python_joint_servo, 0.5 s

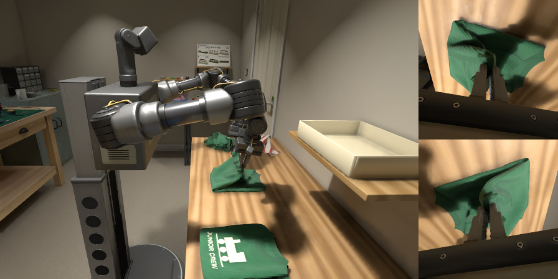R joints 105 10 -108 91 -62 25 86, 507 -24 129, -15 22 -96, -99 0 16, 7. L joints 106 24 -109 99 -65 25 78, 508 128 130, -16 -23 -96, 99 0 -16, 7. Torso joints 679. Base. Camera 309 -908 566, 6 94 -34, 100 -5 2
right.servo_j([1.839, 0.179, -1.883, 1.596, -1.082, 0.441, 1.506])
right.gripper.move(0.007)
left.servo_j([1.852, 0.424, -1.899, 1.726, -1.131, 0.431, 1.366])
left.gripper.move(0.007)
torso.move(0.679)
base.move(0.000, 0.000, 0.000)

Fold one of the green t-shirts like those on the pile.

right.servo_j([1.764, 0.127, -1.976, 1.440, -1.012, 0.399, 1.391])
left.servo_j([1.773, 0.371, -1.980, 1.574, -1.051, 0.371, 1.258])
left.gripper.move(0.004)
